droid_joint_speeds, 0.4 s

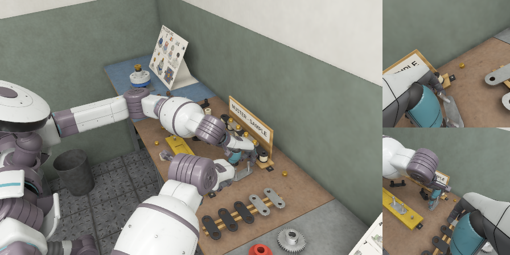R joints 148 83 -93 120 -82 65 -150, 635 -334 1024, -6 25 -97, 97 26 0, 54, tips 22 7 153, 21 108 155, 9 54 93. L joints 122 9 -81 85 48 -92 79, 838 -174 889, 0 0 -100, -99 -12 0, 48, tips 22 -10 154, 22 -104 155, 9 -54 93. Torso joints 275. Base. Camera 391 -887 1693, 28 76 -58, 91 -41 -10

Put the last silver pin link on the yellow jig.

[0.00, 0.00, 0.00, 0.00, 0.00, 0.00, 0.00, 0.55, 0.000, 0.000, 0.000, 0.000, 0.000, 0.000, 0.000, 0.000, 0.000, 0.01, 0.00, 0.01, 0.00, 0.01, -0.01, -0.02, 0.73, 0.000, -0.011, 0.000, 0.002, 0.016, 0.000, 0.000, 0.004, -0.010, 0.000, 0.000, 0.000, 0.000]
